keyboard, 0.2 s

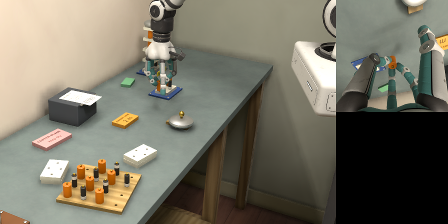R 1 582 1474, 1 100 -1, -98 1 18, 14, tips 0 -15 146, 89 -29 146, 9 13 146, -9 12 145, -90 -29 145. Camera 673, 2 43 90, 100 -5 0

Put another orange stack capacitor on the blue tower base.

> d6 f3 w46 x14
